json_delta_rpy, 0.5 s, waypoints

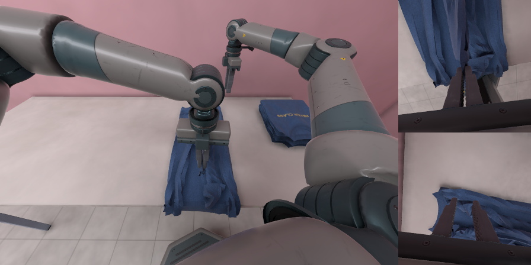R 687 -458 986, -1 0 -100, -94 34 1, 32. L 334 -139 962, -4 2 -100, -48 -88 0, 5. Base. Head -24 46. Camera 129 -36 1345, 63 -28 -72, -41 -91 0

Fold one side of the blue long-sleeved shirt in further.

{"right": {"position": {"x": 9.6, "y": 20.9, "z": -7.2}, "rotation": {"roll": 0.0, "pitch": -0.1, "yaw": -4.4}}, "left": {"position": {"x": -30.7, "y": 60.7, "z": -83.4}, "rotation": {"roll": 1.4, "pitch": 1.6, "yaw": 5.2}, "grip": 0.00}, "base": {"forward": 0.2, "left": 0.1, "turn_left": 0.0}}
